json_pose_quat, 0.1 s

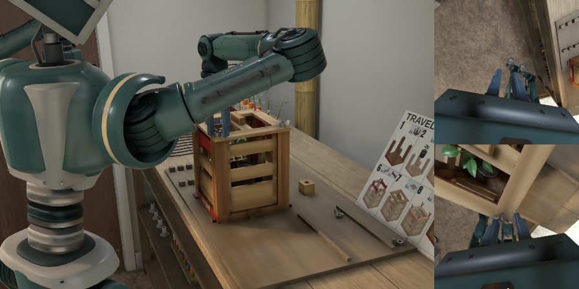R 355 -161 270, 0 -1 -100, 9 -100 1, 33. L 315 380 328, 0 -1 -100, 30 -95 0, 22. Base. Camera -555 -861 638, 75 58 -33, 60 -80 -4
{"right": {"position": [0.355, -0.161, 0.270], "rotation": [0.006, 0.999, 0.047, -0.002], "gripper": 0.033}, "left": {"position": [0.315, 0.380, 0.328], "rotation": [0.002, 0.989, 0.150, -0.002], "gripper": 0.022}, "base": [0.000, 0.000, 0.000]}

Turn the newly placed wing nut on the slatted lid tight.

{"right": {"position": [0.361, -0.154, 0.270], "rotation": [0.003, 0.999, 0.048, 0.002], "gripper": 0.000}, "left": {"position": [0.316, 0.380, 0.328]}}
